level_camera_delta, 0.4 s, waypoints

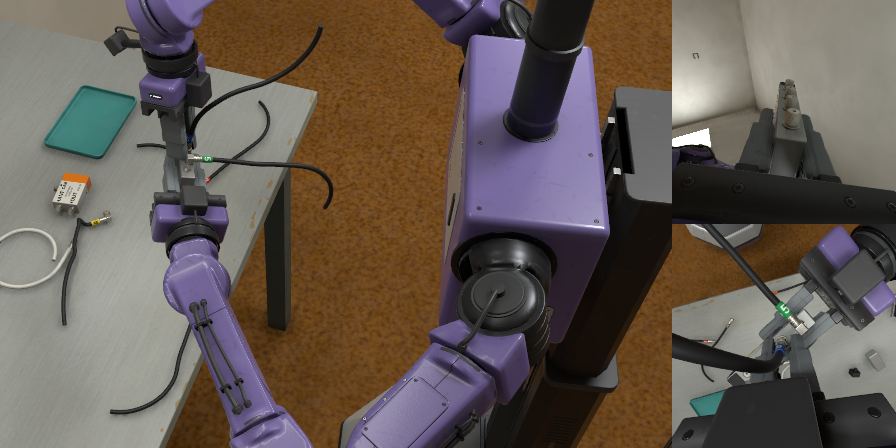R -176 895 854, 2 99 -17, -33 -15 -93, 16. L -180 939 856, -20 0 98, -95 -26 -19, 24. Camera 2049, 3 78 63, 100 -4 0

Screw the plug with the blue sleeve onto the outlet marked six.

R501500503495518499484 L500499500500500500476
